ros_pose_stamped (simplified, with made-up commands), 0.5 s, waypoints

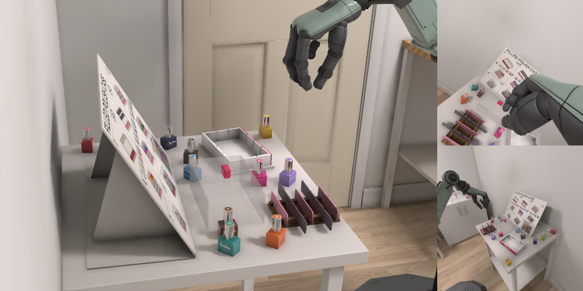R 482 127 269, 7 0 -100, 100 0 7, 8, tips 20 43 149, 31 69 150, 8 70 150, -13 48 80. Base. Camera 916 1153 632, -22 -88 -42, -97 23 2
pose: {position: {x: 0.4822, y: 0.1272, z: 0.2685}, orientation: {x: 0.706, y: 0.707, z: 0.027, w: 0.025}}
gripper: {position: 0.0077}
thumb: {thumb_x: 0.0198, thumb_y: 0.0427, thumb_z: 0.1490}
index: {index_x: 0.0306, index_y: 0.0691, index_z: 0.1499}
middle: {middle_x: 0.0079, middle_y: 0.0697, middle_z: 0.1501}
ring: {ring_x: -0.0133, ring_y: 0.0485, ring_z: 0.0801}
base: {forward: 0.0000, left: 0.0000, turn_left: 0.000}

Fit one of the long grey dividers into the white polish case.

pose: {position: {x: 0.4833, y: 0.1273, z: 0.1465}, orientation: {x: 0.706, y: 0.707, z: 0.027, w: 0.025}}
gripper: {position: 0.0074}
index: {index_x: 0.0313, index_y: 0.0695, index_z: 0.1503}
middle: {middle_x: 0.0079, middle_y: 0.0691, middle_z: 0.1496}
ring: {ring_x: -0.0133, ring_y: 0.0486, ring_z: 0.0797}
base: {forward: -0.0002, left: 0.0000, turn_left: 0.000}
